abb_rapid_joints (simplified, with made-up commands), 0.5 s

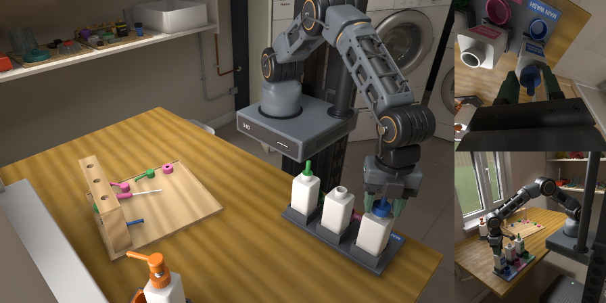R joints -65 45 75 0 60 -150, 299 502 168, 0 0 -100, -57 82 0, 44. Torso joints 535. Base. Camera 849 693 647, -51 -66 -55, -77 64 -5
MoveAbsJ [-64.5,45.1,75.3,0.0,59.5,-150.4], v10, fine, tool0;
g_MoveTo 44.0;
Set_torso [535.4];
Set_base [0.0,0.0,0.0];

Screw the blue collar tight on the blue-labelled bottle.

MoveAbsJ [-64.5,45.2,75.3,0.0,59.3,-150.4], v10, fine, tool0;
g_MoveTo 38.0;
